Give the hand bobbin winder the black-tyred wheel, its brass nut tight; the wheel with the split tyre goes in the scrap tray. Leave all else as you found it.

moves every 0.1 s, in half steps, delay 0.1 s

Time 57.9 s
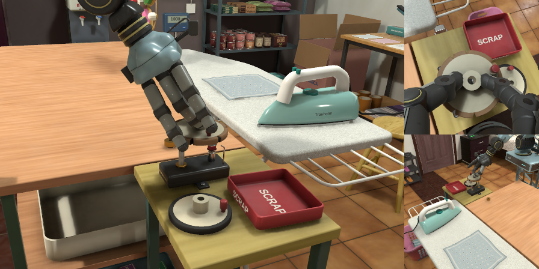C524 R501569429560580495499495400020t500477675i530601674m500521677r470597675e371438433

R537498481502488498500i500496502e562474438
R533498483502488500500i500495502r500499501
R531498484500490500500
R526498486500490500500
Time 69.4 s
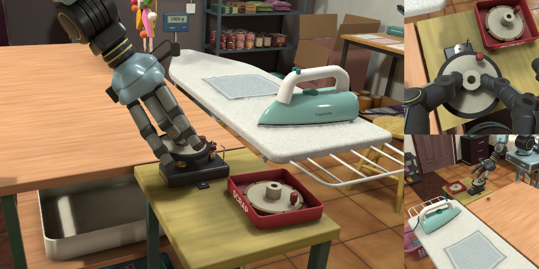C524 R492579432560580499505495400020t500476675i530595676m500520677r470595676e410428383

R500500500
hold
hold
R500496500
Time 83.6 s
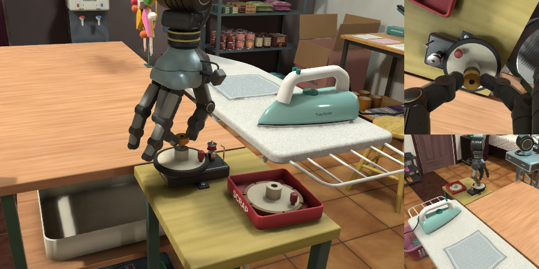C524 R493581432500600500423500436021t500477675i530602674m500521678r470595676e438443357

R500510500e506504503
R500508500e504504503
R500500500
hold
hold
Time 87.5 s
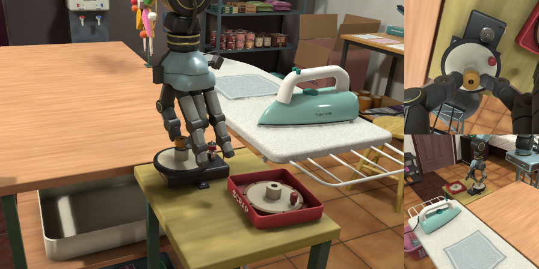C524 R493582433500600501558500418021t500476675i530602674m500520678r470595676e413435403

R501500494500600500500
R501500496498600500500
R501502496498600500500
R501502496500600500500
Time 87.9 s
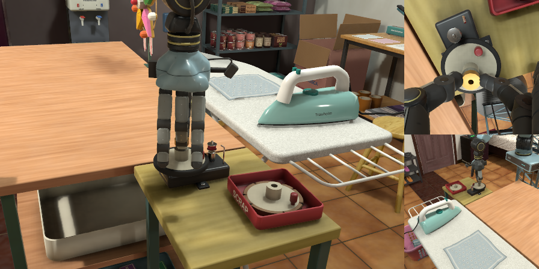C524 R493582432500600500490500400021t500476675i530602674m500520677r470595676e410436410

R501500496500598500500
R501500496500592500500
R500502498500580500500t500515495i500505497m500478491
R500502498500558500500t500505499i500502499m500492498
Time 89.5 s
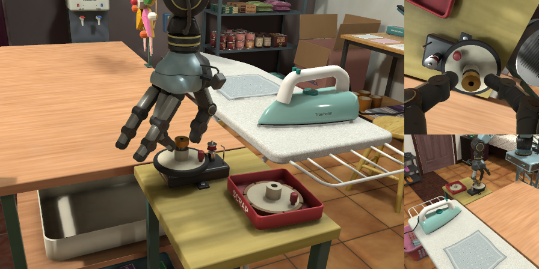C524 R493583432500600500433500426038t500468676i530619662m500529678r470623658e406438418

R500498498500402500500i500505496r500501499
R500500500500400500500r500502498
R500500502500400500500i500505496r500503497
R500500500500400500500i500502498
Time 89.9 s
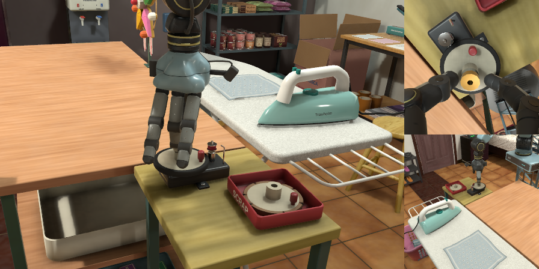C524 R493583432500600500489500401037t500469676i530623658m500529678r470622659e409437412

R498500498500400500500
R498500500500400500500i500501499
R500498500500400500500i500503497
R500498500500400500500i500503497r500504496
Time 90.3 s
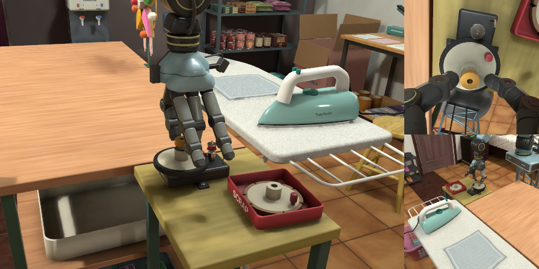C524 R493582432500600500564500423037t500469676i530623659m500529678r470622659e413435403

R500500500500400500500
R500500500500402502500i500503497
R500500500500402502500
R500500500500400500500
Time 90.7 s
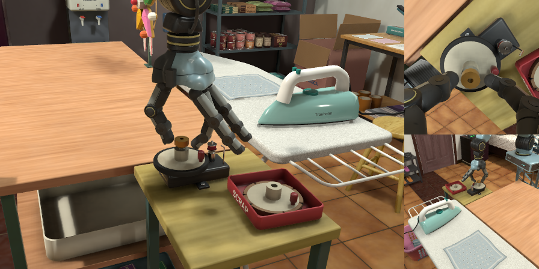C524 R493582432500600500599500484037t500469676i530622659m500529678r470622659e417434396

R500500498500400500500
R500498498500400500500
R500500500500400500500
R498500500500400500500
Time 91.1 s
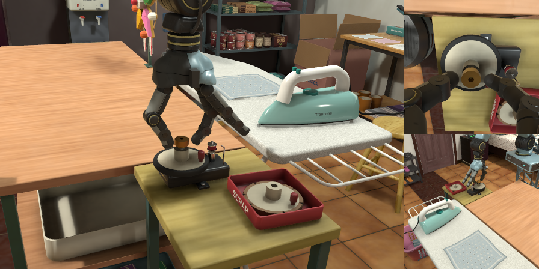C524 R493582432500600500589500545037t500469676i530622659m500529678r470622659e419434392

R498500500500400500500
R500500500500400500500
R500500500500400500500
R500500500500402500500
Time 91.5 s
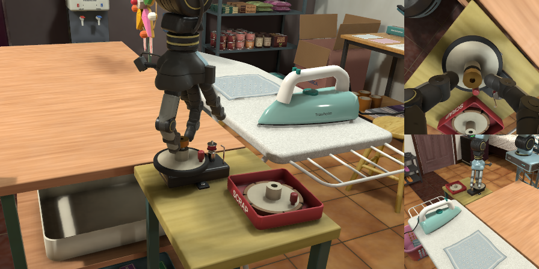C524 R493582432500600500529500596037t500469676i530622659m500529678r470622659e423435383

R502500498500402500500
R500500498500400500500
R500498500500400500500
R500498502498400500500
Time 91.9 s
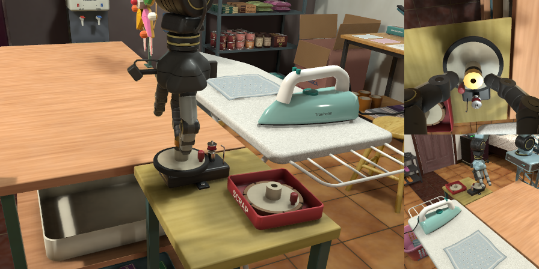C524 R493582432500600500467500594037t500469676i530622659m500529678r470622659e426435378

R500500502498400500500
R500502500500400500500
R500500498500400500500
R500498500500400500500
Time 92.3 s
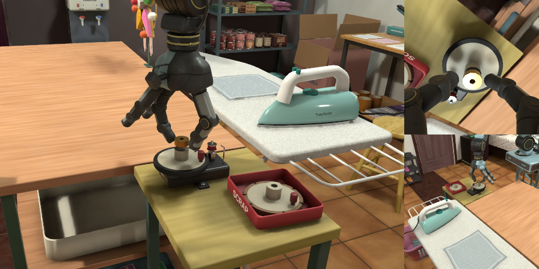C524 R493582432500600500413500549037t500469676i530622659m500529678r470622659e430437371

R500500502500402500500
R500500500500402500500i500502498m500499500r500502498
R500500498500406500500t500504500m500496500
R500500500500412500500t500505500m500495500
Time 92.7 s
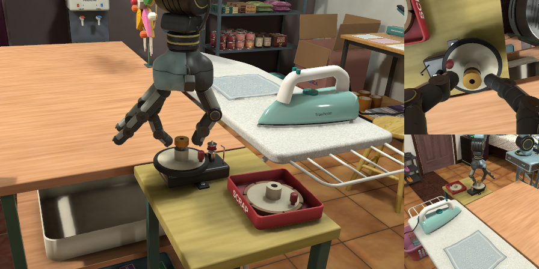C524 R493582432500600500404500473035t500469676i530621660m500528678r470621660e436441362

R500500500500432500500t500505500i500503497m500495500r500503497
R500500500500454500500t500505500m500495500
R500500500500478500500t500505500m500495500
Rt500505500m500495500
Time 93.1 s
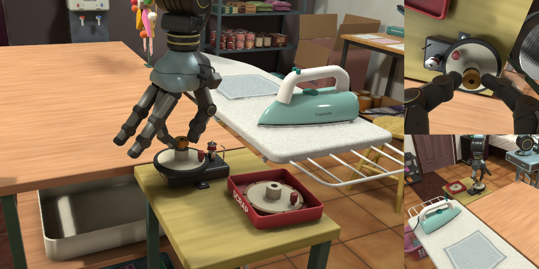C524 R493582432500600500420500441026t500474676i530621661m500523678r470621661e439443357

R500500500500504500500t500504498m500492497
R498500500500508500500t500512495i500500499m500479491r500501499
R500500500500522500500t500521491i500497503m500467484r500497503
R500500500500542500500t500523490i500494505m500465483r500493505
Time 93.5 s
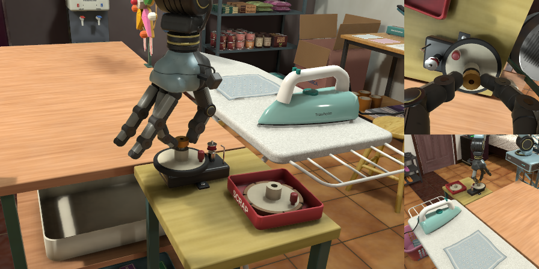C524 R493582432500600500418500443022t500476675i530619662m500521678r470619662e439443357

R500500500500564500500i500494505r500493506
R500498500500584500500t500522491i500493505r500492505
R500498500500596500500i500494504r500492505
R500498500500600500500i500496503r500492505
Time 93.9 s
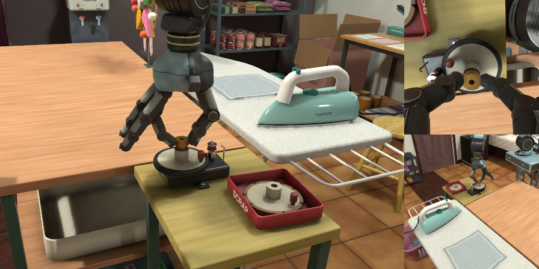C524 R493582432500600500401500489020t500477675i530611668m500521677r470610668e436441362

R502498500500600500500i500495503r500492505
R502498500500600500500r500492504
R502498500500600500500i500498501
R502498500500600498500i500497501r500496502
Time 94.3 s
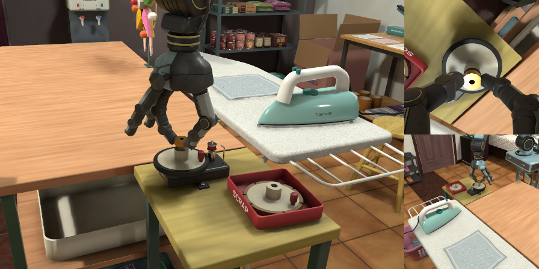C524 R493582432499600500418500557020t500478675i530605672m500521678r470600674e431438370

R502498500500600498500i500497502r500495502
R502498500500600500500i500496502
R504500501500600500500i500496502
R504498499500600500500
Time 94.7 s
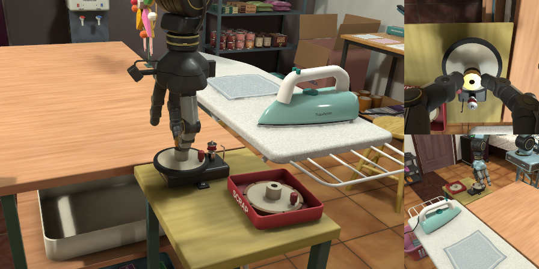C524 R492582432499600500476500597020t500477675i530602674m500521678r470595676e427436377

R504498499500600500500
R504498499500600500500i500497501
R504498499500600500500
R504498499498600500500
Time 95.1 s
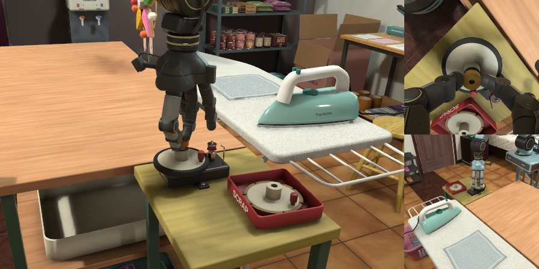C524 R492582433500600501553500585020t500477675i530597675m500521678r470595676e422435386

R503498496498600500500i500497501
R503500496500600498500
R503498496500600498500
R503498494500600500500
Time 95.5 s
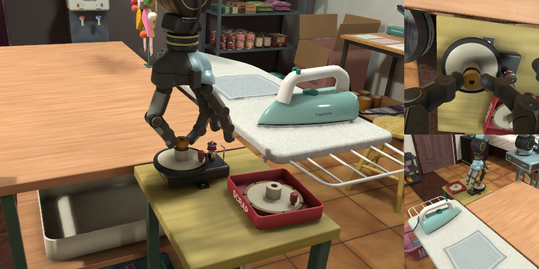C524 R492582433500600501593499538020t500477675i530595676m500521678r470595676e419434391

R503500494500600502500
R503498494500600500500
R501498494498600500500
R501498494498600500500
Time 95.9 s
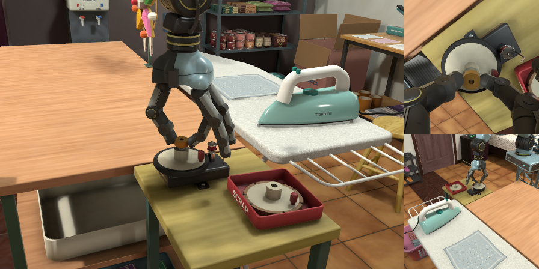C524 R493582433500600500591500459020t500477675i530595676m500521678r470595676e415434398

R501500494500600500500
R499498496500600500500
R499498496500600500500
R499500496500600500500
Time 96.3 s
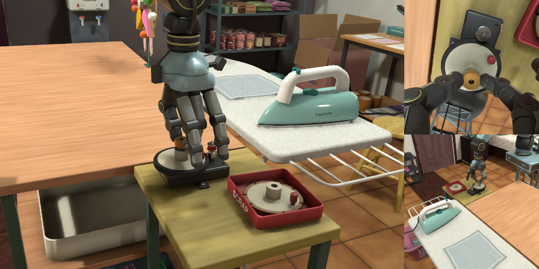C524 R493582433500600500550500413020t500477675i530594676m500521678r470595676e413435403

R499498496500600500500
R499498496500600500500
R498498498500598500500
R498498498500598500500
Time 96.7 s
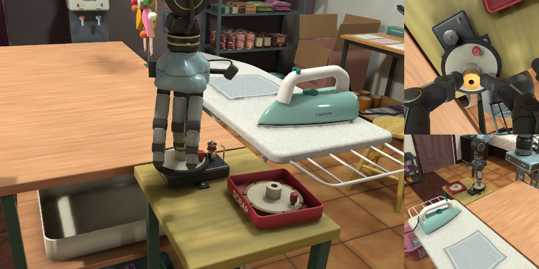C524 R493583432501600500472501404020t500477675i530594676m500521678r470595676e409436412

R498498498500596502500
R498498498500586500500
R498498498500568500500t500513495m500480492
R498498500500546500500t500501500m500498500
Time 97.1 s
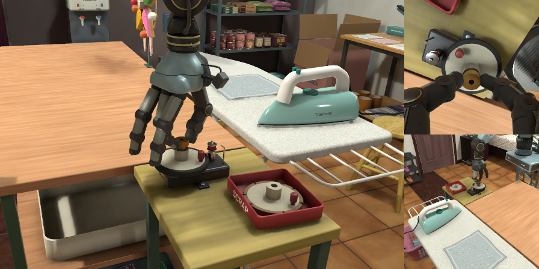C524 R493583432500600500422500437021t500476675i530594676m500521678r470595676e405438419

R500498500500526500500t500499500m500501500
hold
Rt500499499m500500499
hold
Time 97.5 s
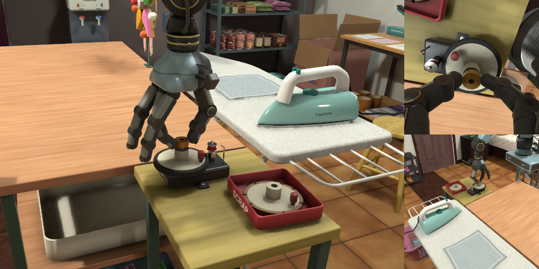C524 R493582432500600500416500447026t500474675i530594676m500523678r470595676e405439420

Rt500496500m500503500
Rt500493500i500514493m500506500r500514493
Rt500494500i500520489m500506500r500520489
R500500498500494500500t500497500i500522486r500522486
R500498500500474500500i500516489m500501500r500516489
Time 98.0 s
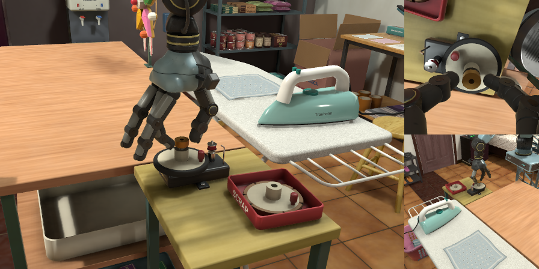C524 R493582432500600500416500446037t500469675i530609669m500529678r470610669e405439420

R500498500500448500500i500511491r500511491
R500498500500422500500i500506495r500506495
R500500498500408500500i500502498r500502498
R500500500500400500500i500505496r500505496
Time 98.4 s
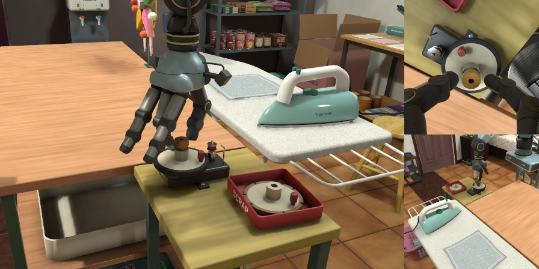C524 R493582432500600500445500417037t500468675i530620661m500529678r470620661e406438416

R500498500500400500500
R500498500500400500500r500503497
R500500500500400500500i500501499
R500500500500400500500
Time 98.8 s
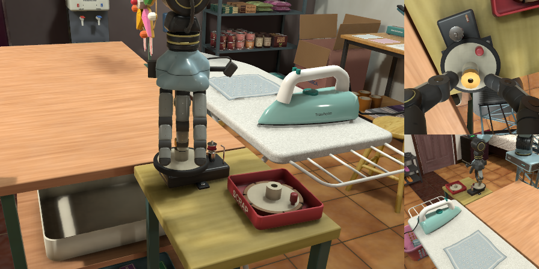C524 R493582432500600500514500401037t500468675i530625657m500529678r470624657e410436408

R500500500500400500500
R500498500500400500500
R500500500500400500500
R500500500500402500500
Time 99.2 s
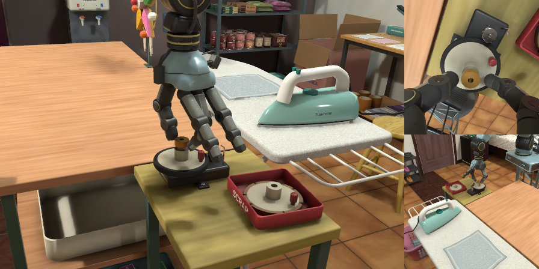C524 R493582432500600500576500435037t500468675i530625657m500529678r470624657e413435402

R498500498500402500500
R500500498500400500500
R500500500500400500500
R500500500500400500500
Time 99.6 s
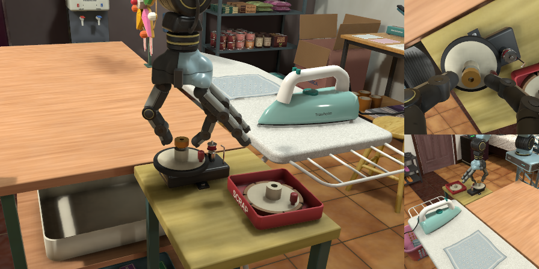C524 R493582432500600500600500509037t500468675i530625657m500529678r470624657e418434394

R500500500498400500500
R500500498498400500500
R500500500500400502500
R500500498500400502500
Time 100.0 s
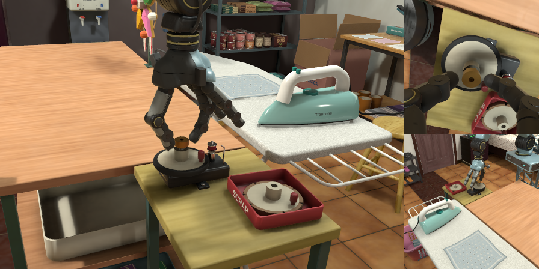C524 R493582432500600500569500573037t500468675i530625657m500529678r470624657e421434388

R500500500500402500500
R500500500500402500500
R500500500500400500500
R500500498500400500500
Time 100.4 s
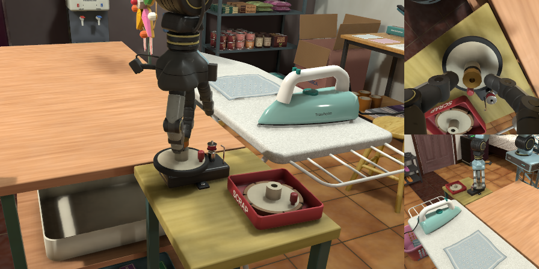C524 R493582432500600500513500599037t500468675i530625657m500529678r470624657e424435383

R500500500500400500500
R500500500500400500500
R500500500500400500500e518506472
R500500498500400500500
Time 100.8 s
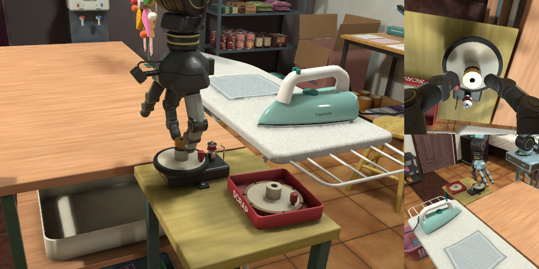C524 R493582432500600500437500578037t500468675i530625657m500529678r470624657e428436374

R500500500500400500500
R500500500500402500500
R500500500500402500500
R500500500500400500500
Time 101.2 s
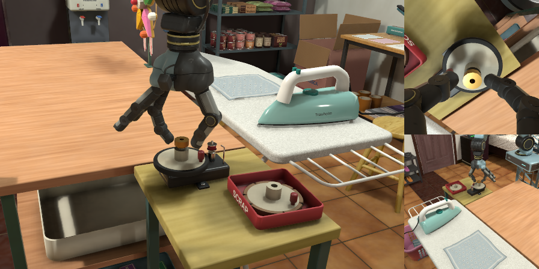C524 R493582432500600500404500527037t500468675i530625657m500529678r470624657e432438369

R500500500500400500500m500499500
R500502500500408500500t500504500m500496500
R500502500500420500500
R500502500500442500500m500496500
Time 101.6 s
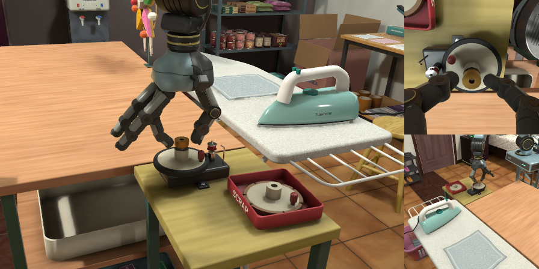C524 R493582432500600500411500454032t500471675i530625657m500526678r470624657e438442360

R500500500500464500500t500504500m500496500
R500500500500484500500m500496500
R500500500500498500500t500504500m500496500
R500500500500506500500t500504500m500501500
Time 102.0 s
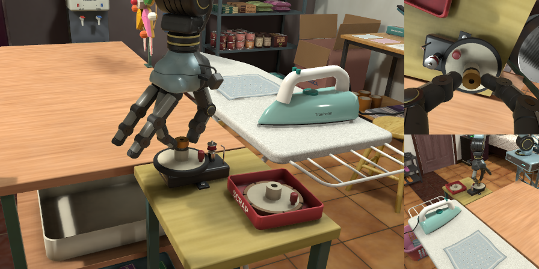C524 R493583432500600500420500440025t500474675i530625657m500523678r470624657e439443358

R500500500500514500500t500499501m500499500
R500500500500530500500t500507498i500497502m500486495r500497503
R500500498500550500500t500515494i500494505m500473489r500493506
R500500500500572500500t500523490i500493506m500465483r500493506
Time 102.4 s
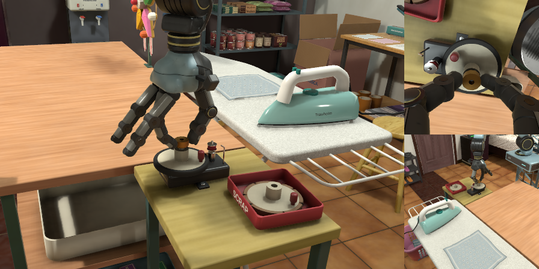C524 R493583432500600500412500452023t500475676i530623659m500522678r470624658e438443359

R500498500500590500500i500492506r500492506
R502498500500598500500i500492506m500466484r500492506
R502498502500600500500i500492506r500492506
R502498500500600500500i500492505r500492505
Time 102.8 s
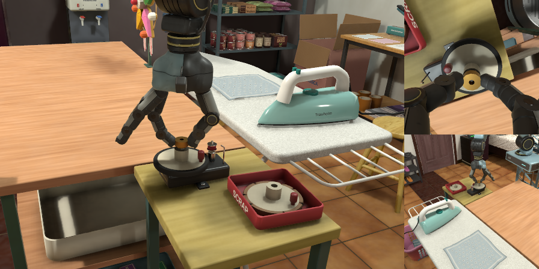C524 R493583432500600500401500514021t500477675i530614666m500521677r470614666e434439366

R502498500500600498500i500492505r500492505
R502498500500600498500i500492505r500492505
R502498500500600500500i500492505r500492505
R502498500500600500500i500492504
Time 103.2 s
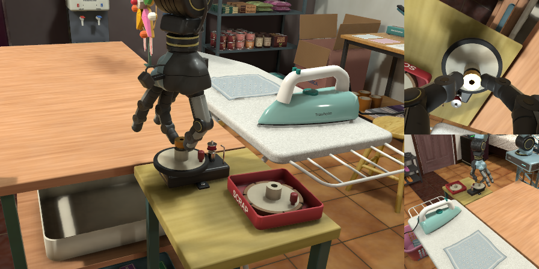C524 R492583432500600500442500581021t500477675i530603673m500521677r470603673e428436375

R504498501500600500500
R504498501500600500500
R504498499500600500500i500497501
R504498499498600500500
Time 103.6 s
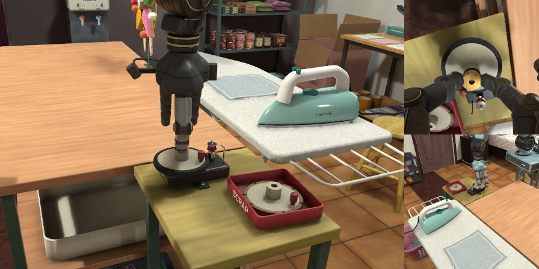C524 R492583432499600501500499600020t500477675i530597675m500521677r470599675e426435380

R504498499498600500500
R504498499500600500500
R503498496500600498500
R503498496498600500500
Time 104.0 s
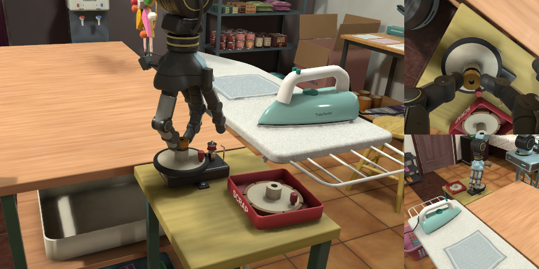C524 R492583433500600501572500569020t500477675i530595676m500521677r470599675e421434389

R503498496498600500500
R503498496500600500500
R503498496500600500500
R503498494500600500500
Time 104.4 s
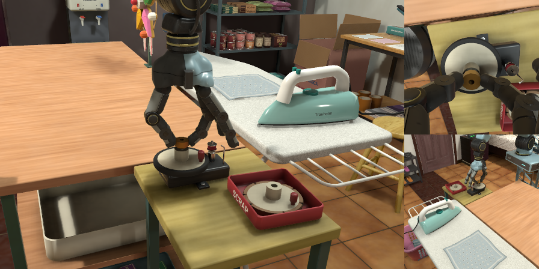C524 R493583433500600500600500505020t500477675i530595676m500521677r470599675e418434395

R501498494500600500500
R501498496500600500500
R501498496500600500500
R499498496500600500500
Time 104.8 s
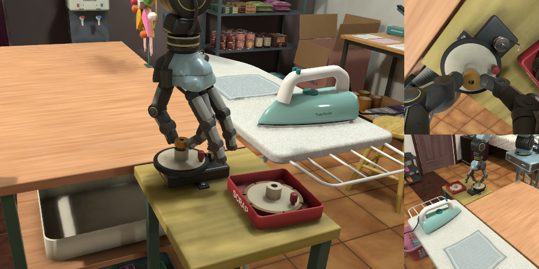C524 R493583433500600500584500445020t500476675i530595676m500520677r470599675e415434400

R499498496500600500500
R499498496500600502500
R498498498500600502500
R498498498500600500500
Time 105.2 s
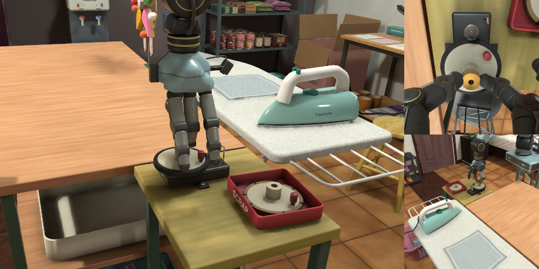C524 R493583433500600500518500402020t500476675i530595676m500520677r470599675e411436408

R498498498500600500500
R498498498500598500500
R498498498500598500500
R498498500500592500500
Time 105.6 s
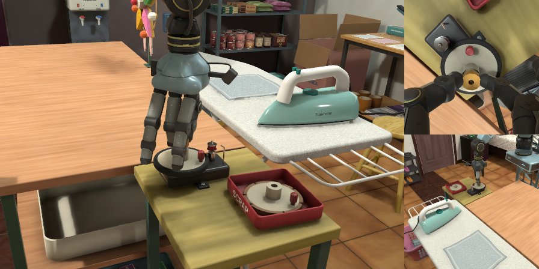C524 R493583432500600500450500414020t500476675i530595676m500520677r470599675e407438416

R498498500500582500500t500519492m500471487
R500498500500560500500t500508498m500487496
R500498500500536500500t500499500m500499500
R500498500500516500500m500501500
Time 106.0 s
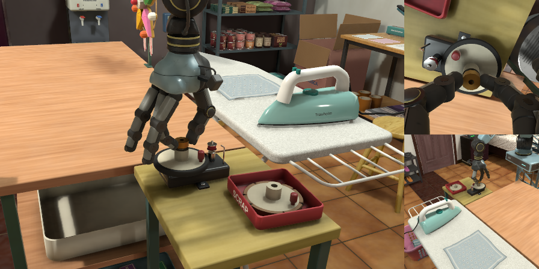C524 R493583432500600500418500443022t500476675i530595676m500521678r470599675e405439420

R500498500500506500500
Rt500499499m500500499
Rt500498499m500501499
Rt500494500i500507497m500505500r500506497
Ri500518490m500507500r500514491
